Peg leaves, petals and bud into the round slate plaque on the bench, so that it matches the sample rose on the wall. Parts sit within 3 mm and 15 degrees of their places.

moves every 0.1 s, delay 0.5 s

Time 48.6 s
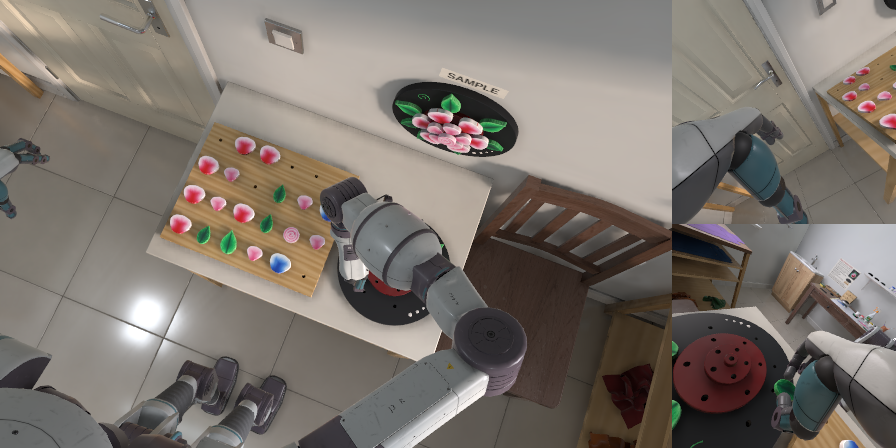C576 R504838300499600500510500400013t524534633i526580635m509555579e555731251 L316794341500600500464500407119t522514652i530370654m506370654e241676246

R500500500
hold
R500501500501500499500
R500503499502501499500
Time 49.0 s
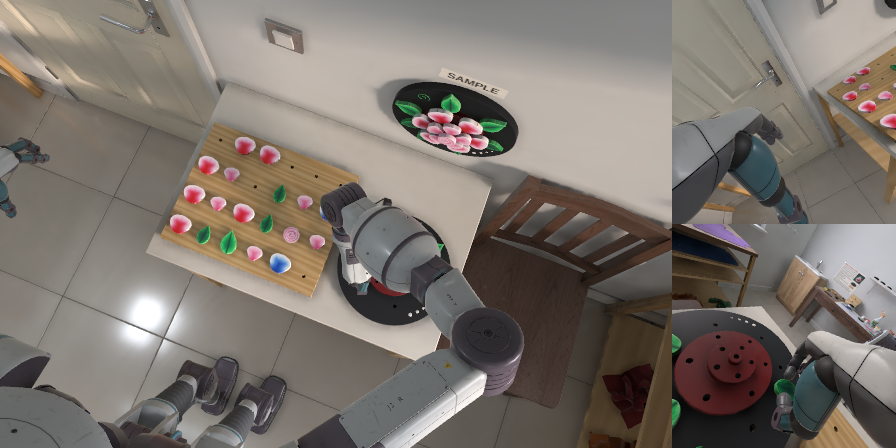C576 R505841299500600500512500401013t524534633i526580635m509555579e555733250 L315794342500600500464500407119t522514652i530370654m506370654e241676246

R500505498502502500500
R501505498501502500500
R501504499
R500504500501501500500
R500505500
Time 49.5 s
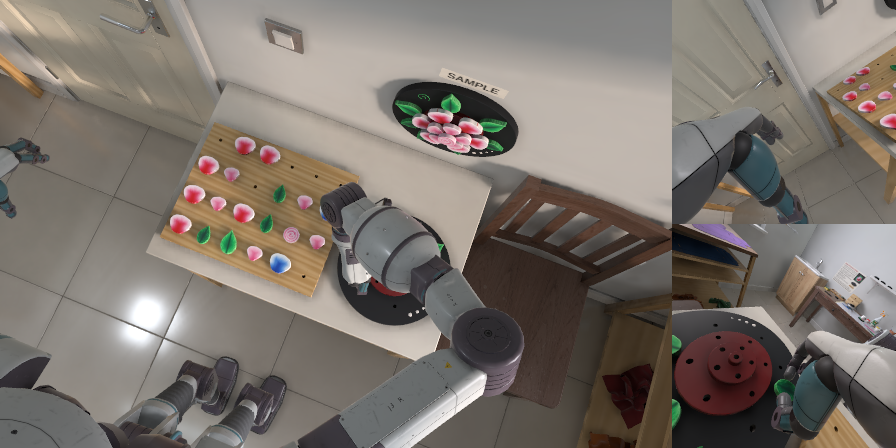C576 R505841300500600500512500401013t524534633i526580635m509555579e555733250 L316794341500600500464500407119t522514652i530370654m506370654e241676246

R500505500500500500500
R500505500
R500505500
hold
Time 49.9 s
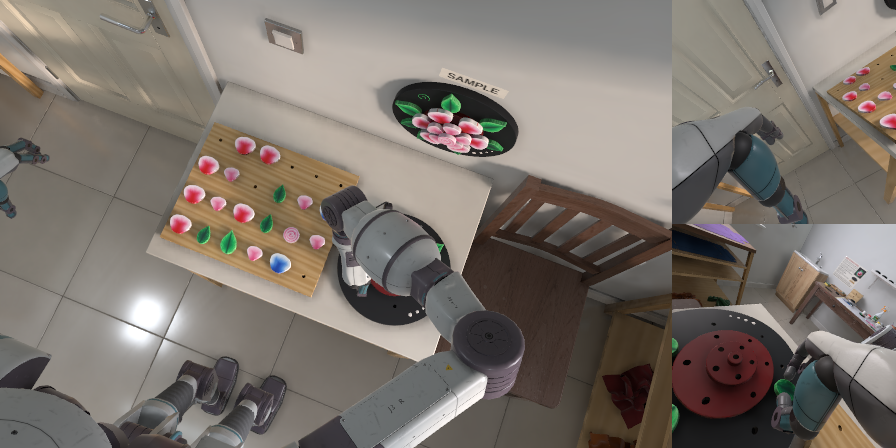C576 R505843299501600502510502401013t524534633i526580635m509555579e555734249 L316794341500600500464500407119t522514652i530370654m506370654e241676246

R500501500
R500500500
hold
hold
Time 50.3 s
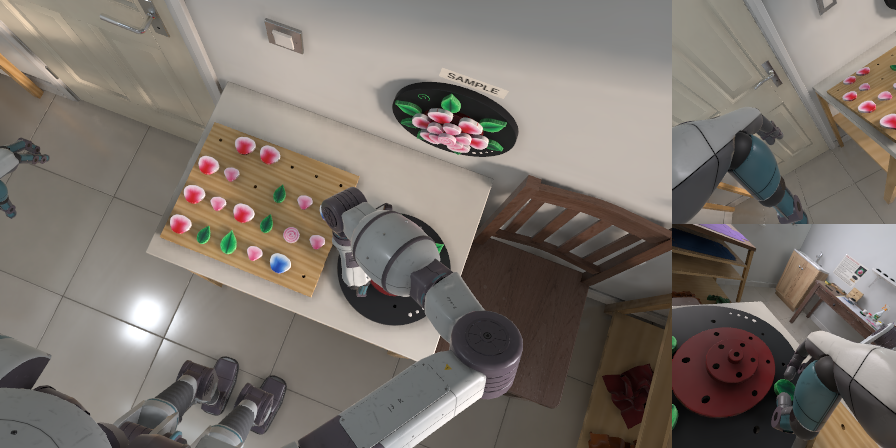C576 R505845299501600502509502400013t524534633i526580636m509555579e555735249 L316794341500600500464500407119t522514652i530370654m506370654e241676246

Rt500504499i500496499
Rt500499500i500499500
Ri500501500
Rt500499500
Rt500499500i500502500
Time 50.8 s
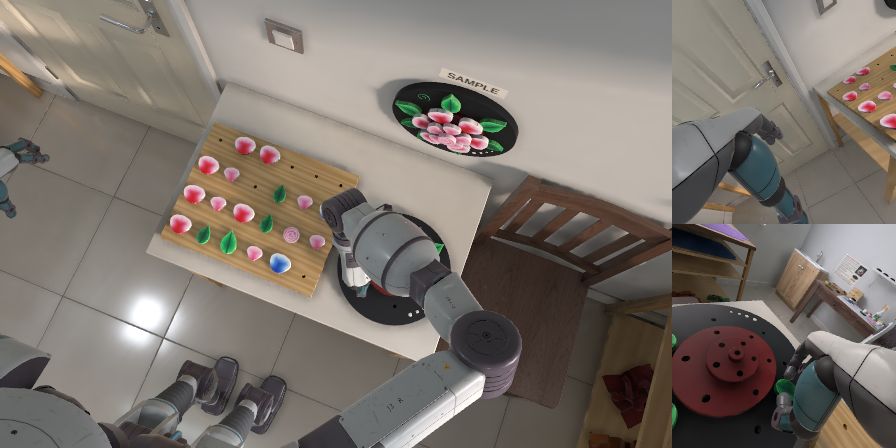C576 R505846299501600502509502400013t524534633i526580636m509555579e554735249 L316794341500600500464500407119t522514652i530370654m506370654e241676246

Rt500497500i499504500m500499506
Rt500498500m500500507
Rt500499500m500501509
Rm500500508
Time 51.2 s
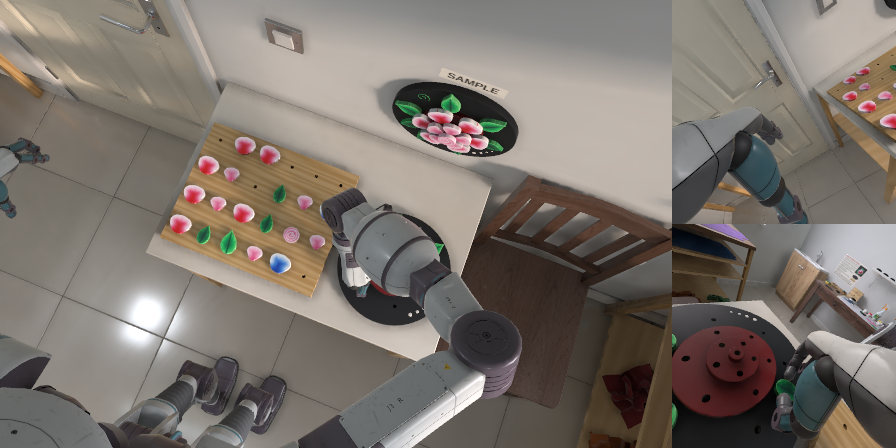C576 R505846299501600502509502400014t524533634i526581636m509555579e554735249 L316794341500600500464500407119t522514652i530370654m506370654e241676246

hold
R500495500m500499504
R498488501500501500500m500500502
R488482503500508500500
R470478507500518501500e497496507
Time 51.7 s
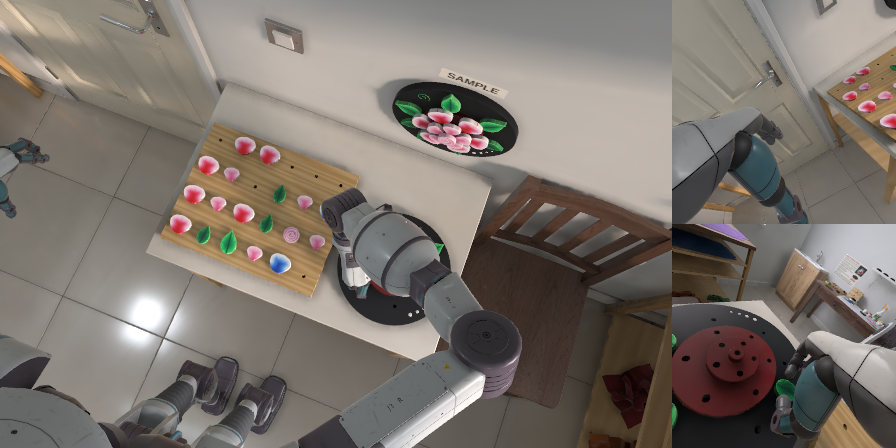C576 R505846299501600502509502400018t524531634i525585636m509555587e554735249 L316794341500600500464500407119t522514652i530370654m506370654e241676246

R454481511500527501500e493501512
R443488514499534501500e490508513
R438496515499538501500e489515512
R436499516500539502500e490516509
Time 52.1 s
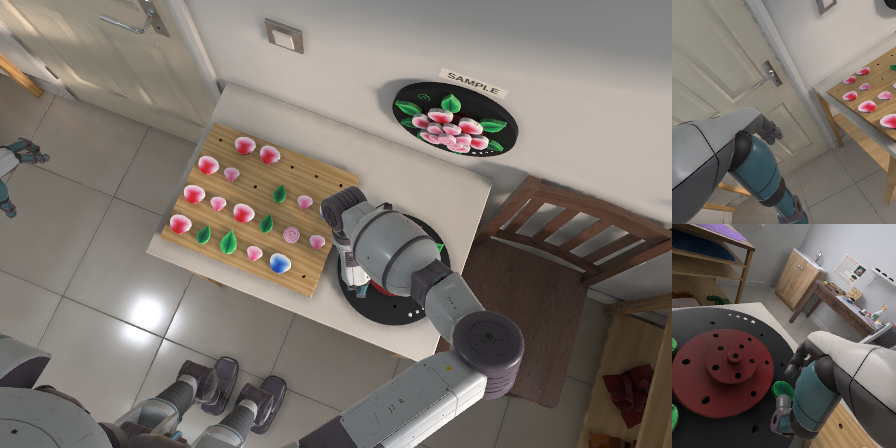C576 R505844299501600502509502400018t524531634i525585636m509554592e555734249 L316794341500600500464500407119t522514652i530370654m506370654e241676246

R436500515500539503500e492516506
R437499515501539503500e493514504
R436500515501539502500e493514503
R436499515501539502500e492512504
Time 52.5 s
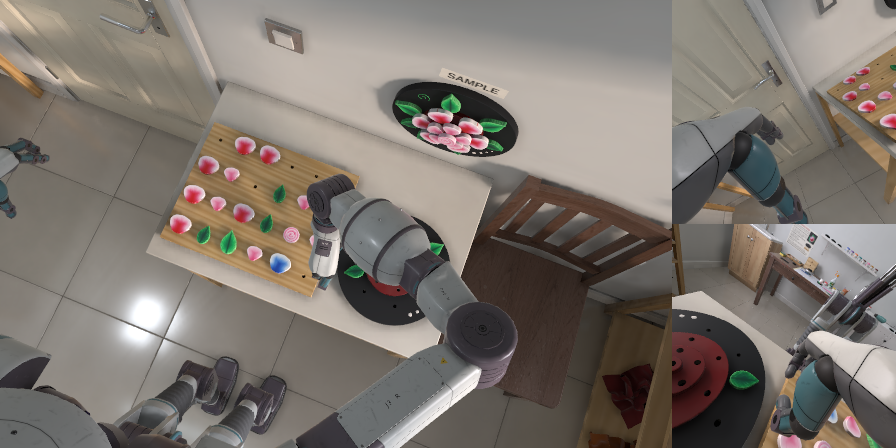C576 R484836304503600501466502406018t524531634i525585636m509554593e552735253 L315794341500600500464500407119t522514652i530370654m506370654e241676246

R438499514501537503500e492509506
R444499513502534503500e492506508
R448500512502532503500e490504511
R451501511502529503500e487505512
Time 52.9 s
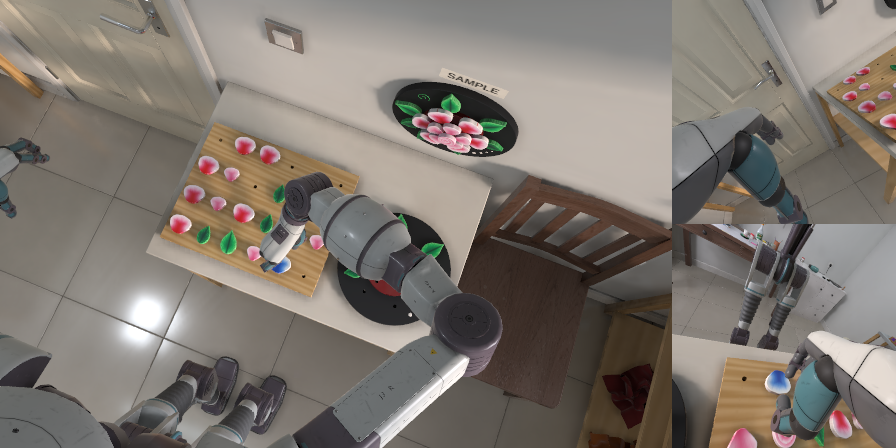C576 R457836310503600500420502440018t524531634i525585636m509554593e548741257 L316794341500600500464500407119t522514652i530370654m506370654e241676246

R453501510502527502500e485522506
R456503509502526502500e483545495
R460508508502525502500e480552492
R468510508502520501500
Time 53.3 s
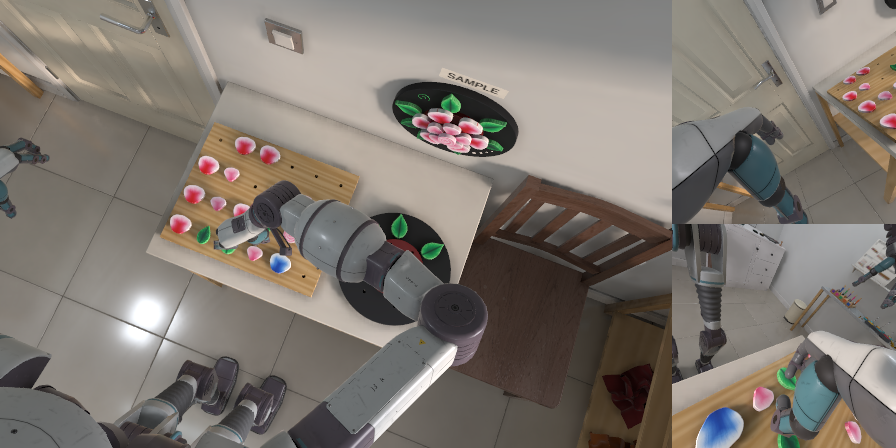C576 R432836316502600498401502489018t524531634i525585636m509554593e543744262 L315794341500600500464500407119t522514652i530370654m506370654e241676246

R480511505502512501500
R492511502
R498507501502502500500
hold
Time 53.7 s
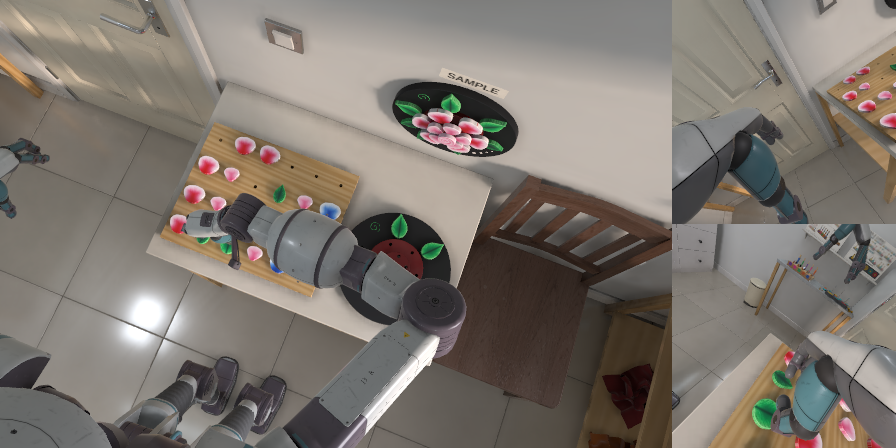C576 R412838320501600498404501529018t524531634i525585636m509554593e536753265 L315794341500600500464500407119t522514652i530370654m506370654e241676246

hold
hold
R500505499
R499509498499500500500
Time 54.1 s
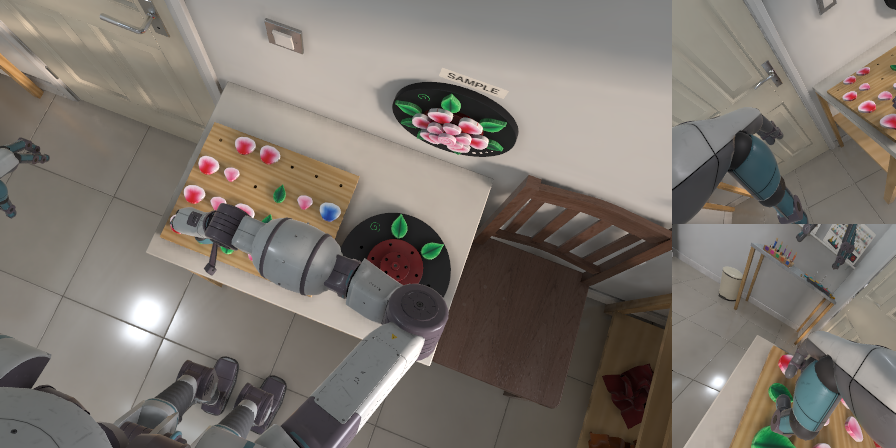C576 R405842322500600499410500543018t524531634i525585636m509554593e530765264 L315794341500600500464500407119t522514652i530370654m506370654e241676246

R499511498
R500509500
R501506500
R500503500
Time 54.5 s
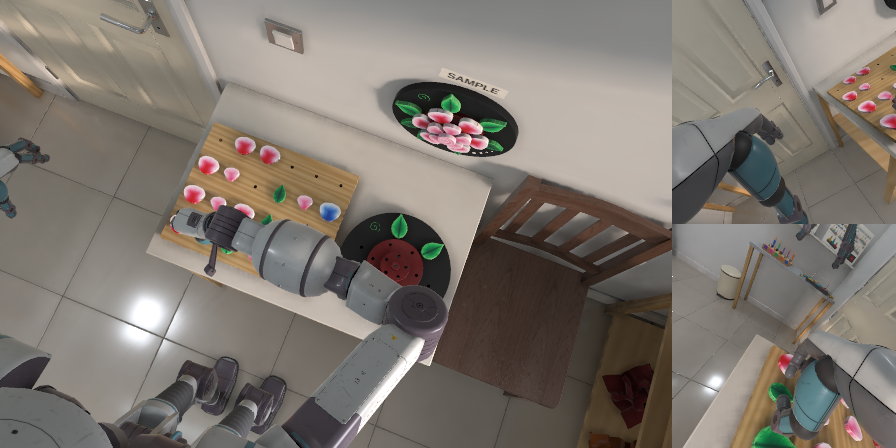C576 R405842322500600500410500544018t524531634i525585636m509554593e530766264 L316794341500600500464500407119t522514652i530370654m506370654e241676246

hold
hold
hold
Rt500504500i500496500
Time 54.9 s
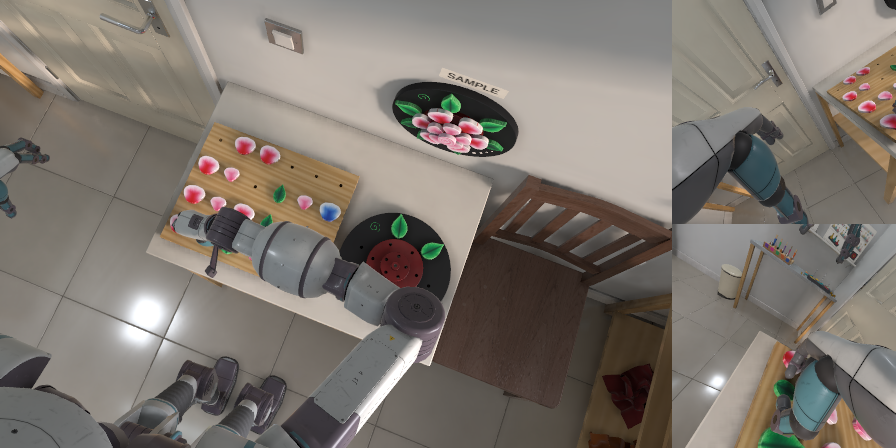C576 R405846321500600499410501544018t524531634i525585636m509554593e529768263 L316794341500600500464500407119t522514652i530370654m506370654e241676246

Rt500505500i501494500
hold
Rt500503500i501494500
Rt500499499i500498499
Rt501502498i501495497m500500497
Rt501505497i501494496m500499496
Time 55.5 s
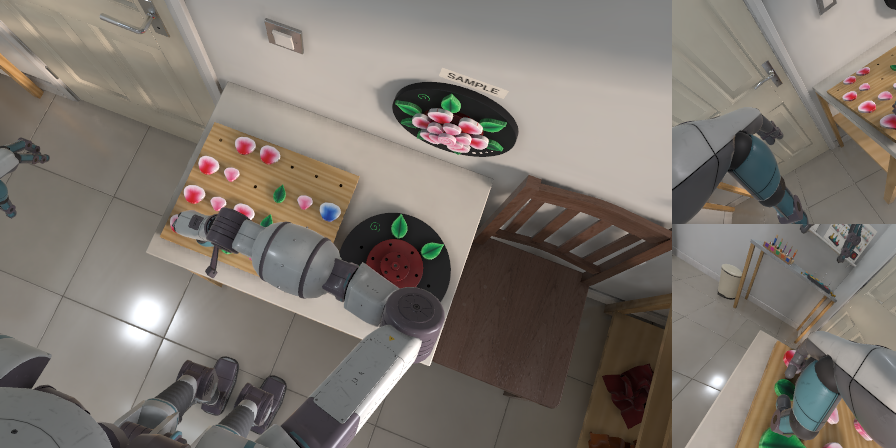C576 R405847321500600499410500544017t524532634i525584636m509554593e529768263 L316794341500600500464500407119t522514652i530370654m506370654e241676246

Rt501506498
R501498500t500507497i501492497m500500496
R500495500m500500496
R500490500m500500496
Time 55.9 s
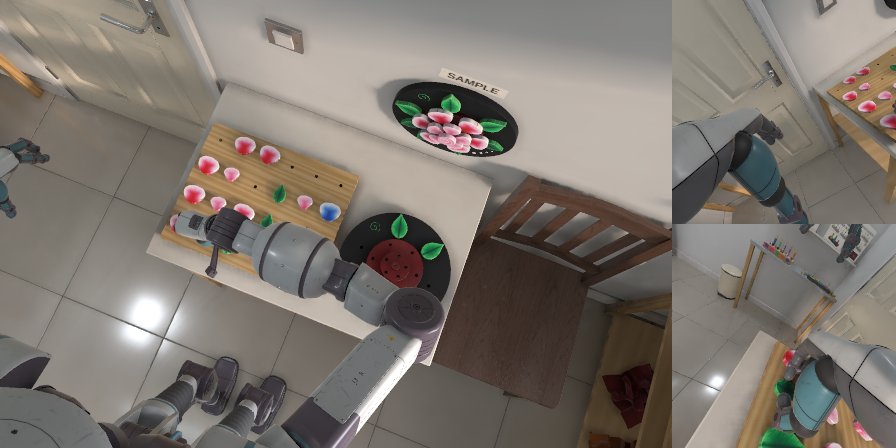C576 R405846321500600499410500544013t524534634i526580637m509554593e529768263 L316794341500600500464500407119t522514652i530370654m506370654e241676246

R500484500m500500496
R505480499500497500500
R512476496500492500500m500500496
R522478492500484500500
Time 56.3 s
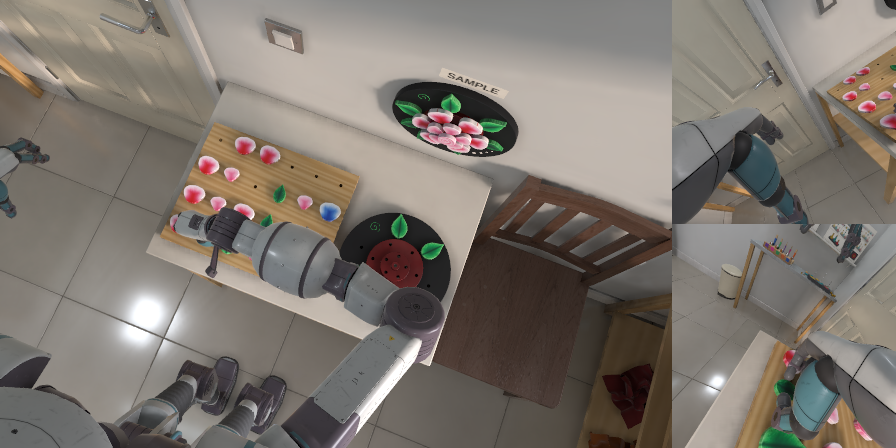C576 R405846321500600499410500544012t524534634i526580635m509554588e529768263 L316794341500600500464500407119t522514652i530370654m506370654e241676246

R532484489499476500500m500501497e522457503
R540489488499471500500e521459501
R543492488499469500500
R543498485499468500500m500501499e514485492
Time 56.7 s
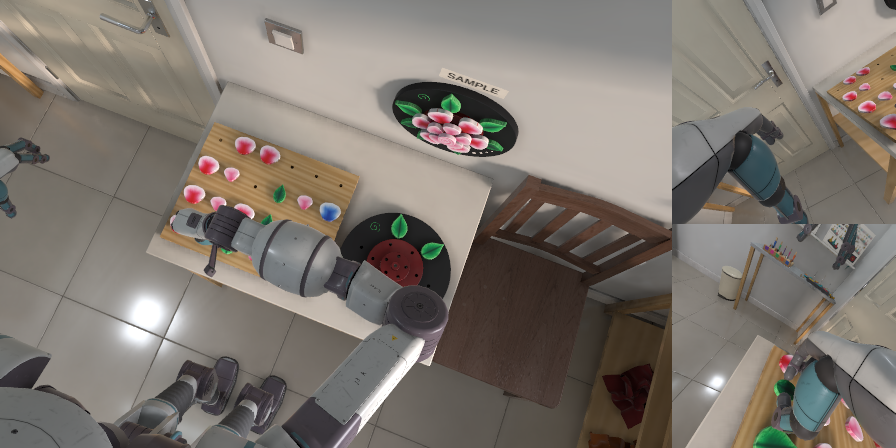C576 R405841321500600499410500543012t524534633i526580636m509554584e530765264 L316794341500600500464500407119t522514652i530370654m506370654e241676246

R544499485499467500500e510486494
R550500484499463499500e508488495
R557501481498457498500e507490495
R563502479498454498500e506490497
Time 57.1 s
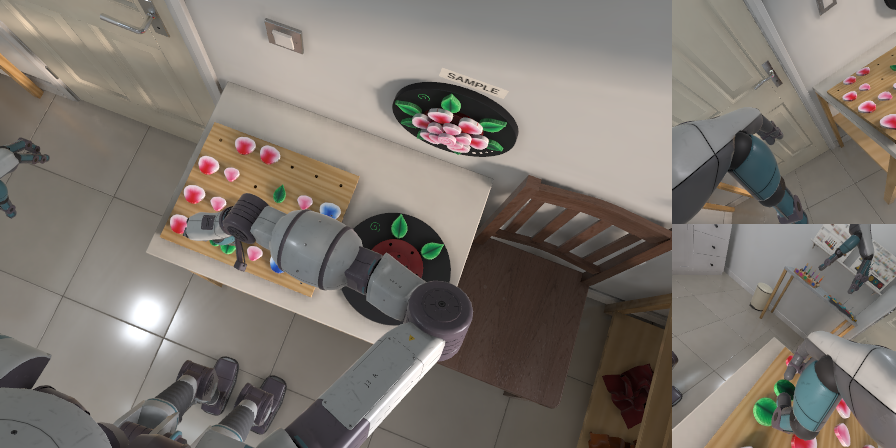C576 R416833318500600500401500517013t524534633i526580636m509554580e539749264 L316794341500600500464500407119t522514652i530370654m506370654e241676246

R564500479499453498500e506485498
R564501478499452498500e506484499
R564501478499452497500e507483498
R564500478498452497500e509482495
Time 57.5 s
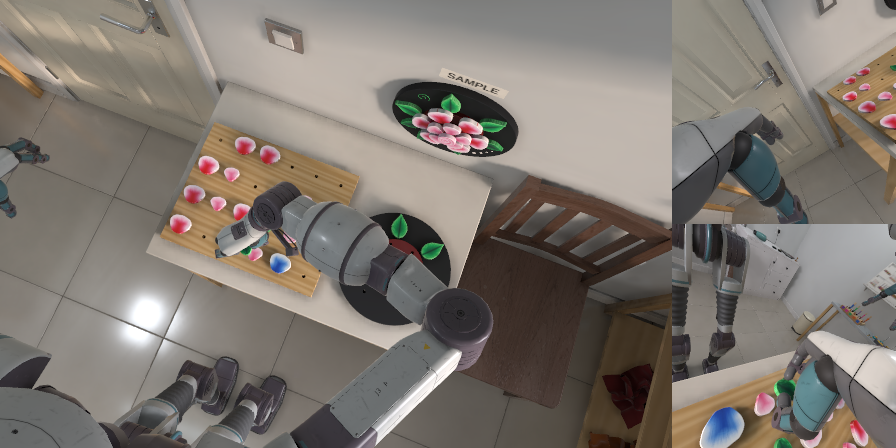C576 R438832311499600502407500462013t524534633i526580636m509556579e545743259 L316794341500600500464500407119t522514652i530370654m506370654e241676246

R564499479499453497500e511480490
R563502480499454497500e513480485
R561506480499455497500e514482481
R552512482499461497500e512488482
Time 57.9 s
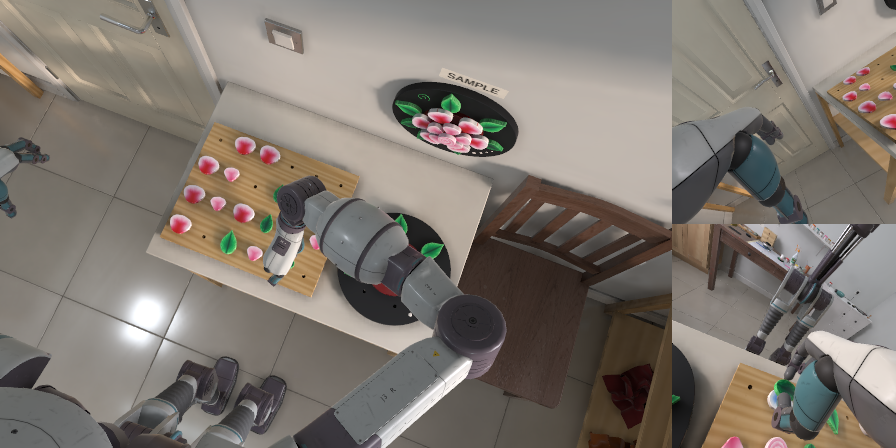C576 R461832303498600502445501417013t524534633i526580636m509556579e549738256 L316794342500600500464500407119t522514652i530370654m506370654e241676246

R540518486500470497500e509494485
R525519492500481498500
R511517497500491498500
R504511499
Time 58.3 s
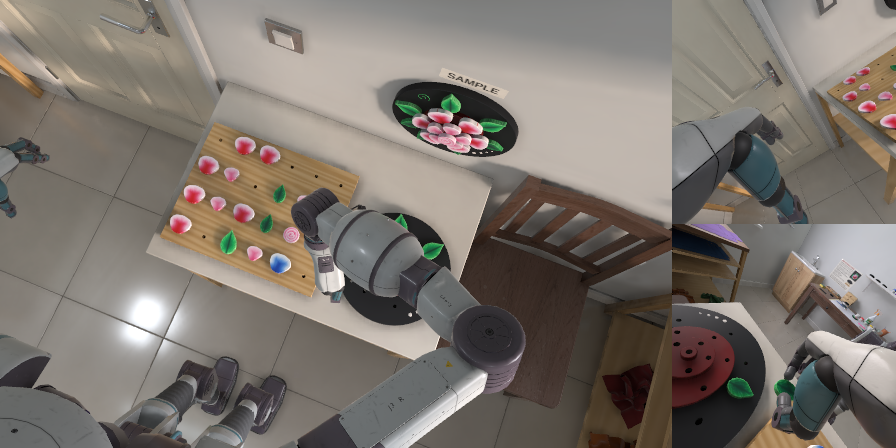C576 R492832293498600501520502402013t524534633i526580636m509556579e555730250 L316794342500600500464500407119t522514652i530370654m506370654e241676246

hold
R500500500
hold
hold
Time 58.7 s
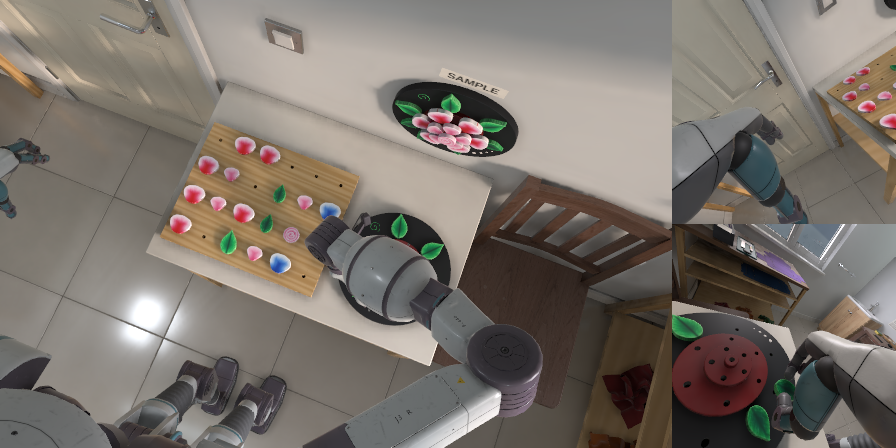C576 R510839287498600500561501420013t524534633i526580636m509556579e560727243 L316794341500600500464500407119t522514652i530370654m506370654e241676246

hold
R500501500
R500502500
R501503500501500501500
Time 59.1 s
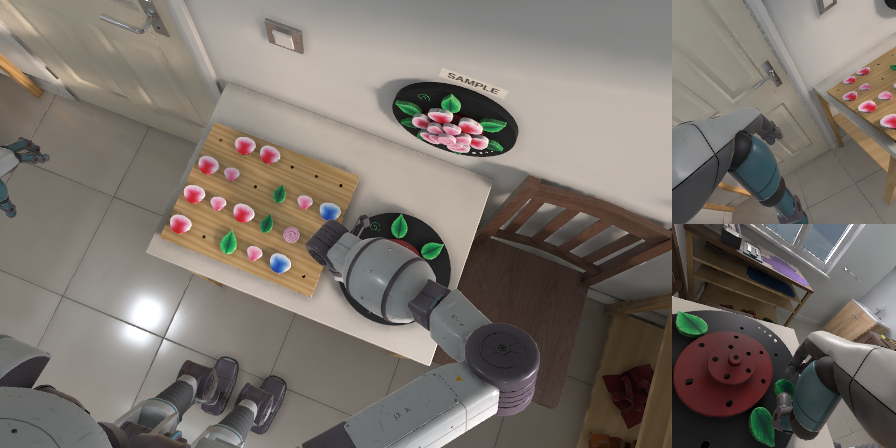C576 R511842287500600500562500422013t524534633i526580636m509556579e559728244 L315794342500600500464500407119t522514652i530370654m506370654e241676246

R501504500501501501500
R501504499
R500504499
R500504500
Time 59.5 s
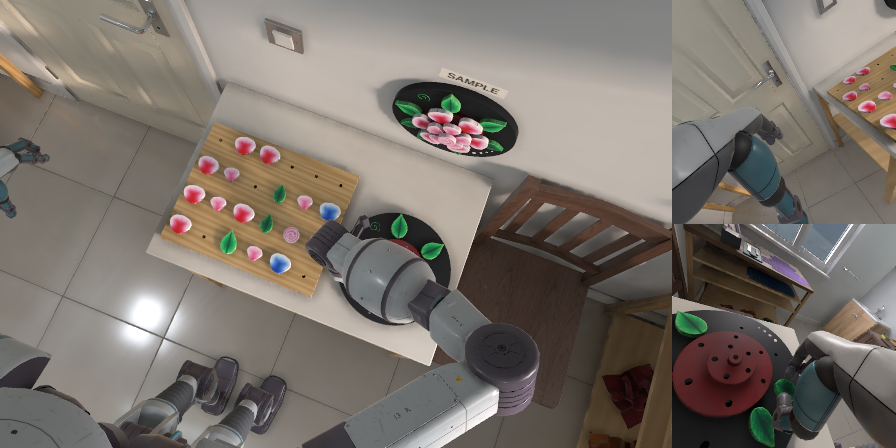C576 R511842286500600500562500422013t524534633i526580636m509556579e559728244 L316794341500600500464500407119t522514652i530370654m506370654e241676246

R500505500
R500505500
R500505500
R500503500
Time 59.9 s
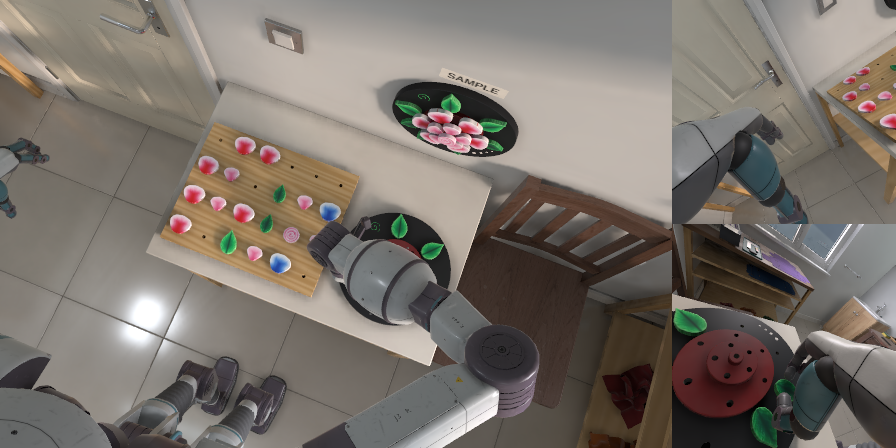C576 R511844286499600501562501421013t524534633i526580636m509556579e559729243 L316794341500600500464500407119t522514652i530370654m506370654e241676246

R500502500
hold
hold
Rt501504499i501494498
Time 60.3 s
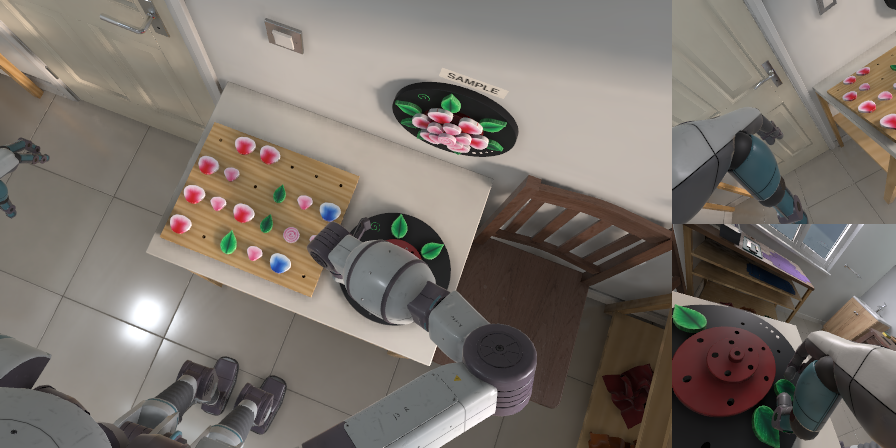C576 R511846286499600501562501421013t524534633i526580636m509556579e559730243 L316794341500600500464500407119t522514652i530370654m506370654e241676246

R500500500t500501500i500499500
Rt500499500i500501500
hold
Rt500498500i500502500
Rt500497500i500504500m500499503
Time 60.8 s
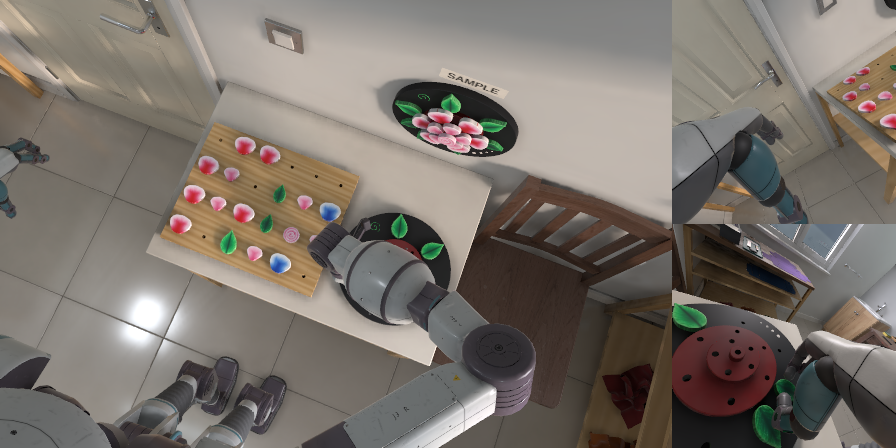C576 R511846286499600501562501421013t524534633i526580636m509556579e559731244 L315794341500600500464500407119t522514652i530370654m506370654e241676246

Rt500494500i499507499m500499507
Rt500494500i499508500m500500507
Rt500496500i499506500m500500508
Rm500500507
R500497500m500499506
R498490501500501500500m500500503
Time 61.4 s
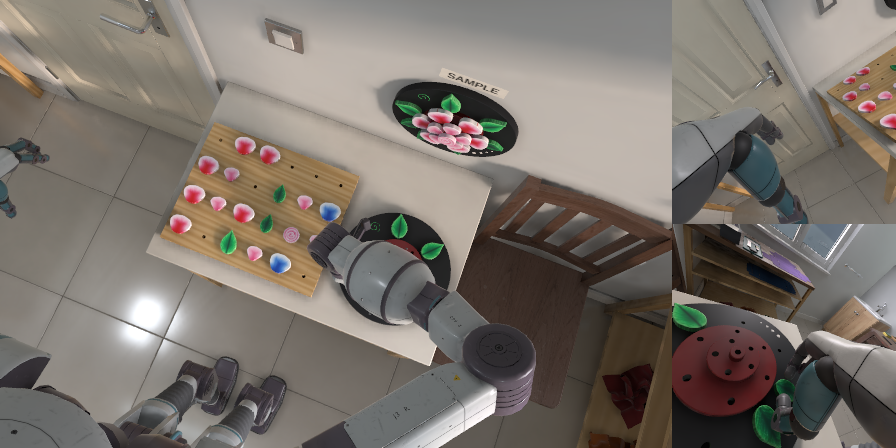C576 R511846286499600501562501421016t524532634i526581636m509556579e559731243 L316794341500600500464500407119t522514652i530370654m506370654e241676246

R491483503500507500500
R474478509500521500500m500500501
R457479514500534501500e489505520
R444487519499543501500e485512524
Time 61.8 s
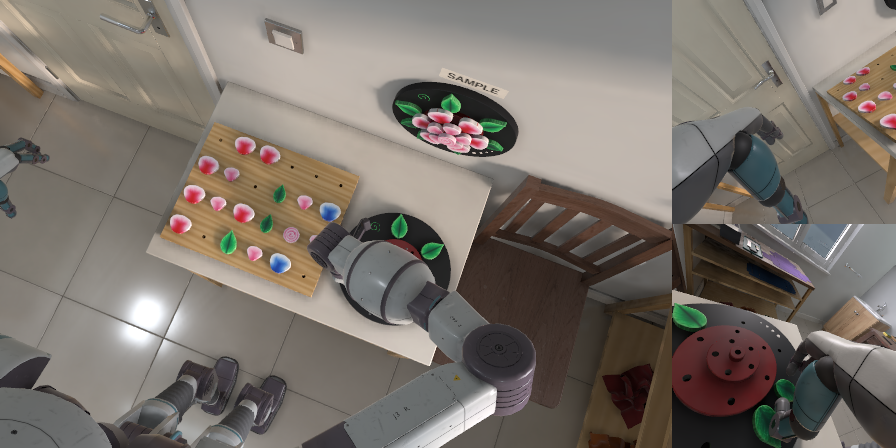C576 R511846286499600501562501421026t524526634i525590636m509555589e559731243 L316794341500600500464500407119t522514652i530370654m506370654e241676246

R437495522499548501500e483519521
R435499523499551502500e485522516
R435500522500551502500e489521509
R435500520500551503500e492521503
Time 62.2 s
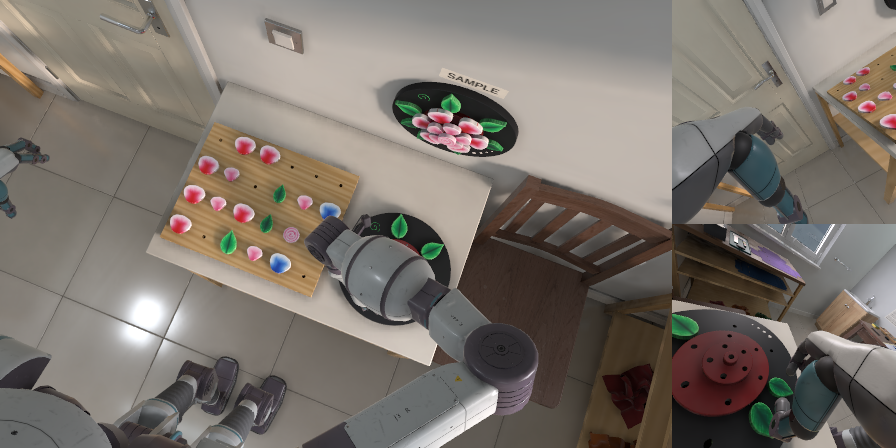C576 R506840288499600502550502413026t524526634i525590636m509554592e558730245 L316794341500600500464500407119t522514652i530370654m506370654e241676246

R436499522501551503500e494518499
R436500522501551503500e495516498
R437501521501550503500e496515498
R444500519501544503500e496510500
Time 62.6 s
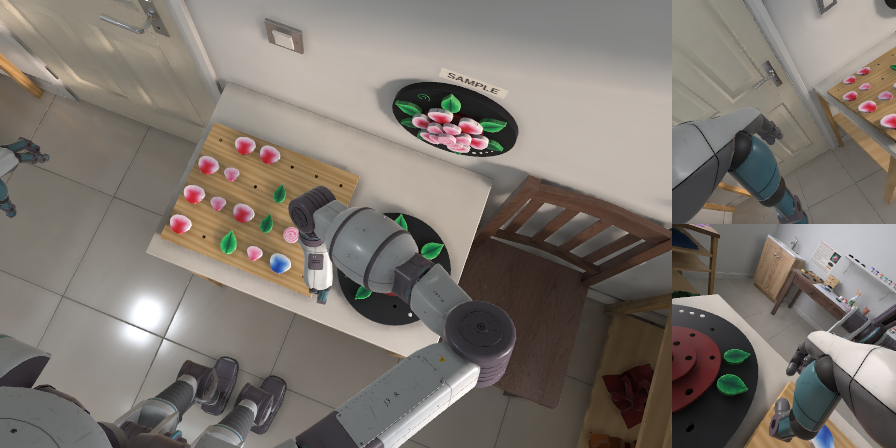C576 R480836297501600501484501401026t524526634i525590636m509554593e551736254 L315794342500600500464500407119t522514652i530370654m506370654e241676246

R450501516502538503500e495501506
R456503514502535503500e494499509
R460507513502532503500e492511505
R468510509502525503500e491520501
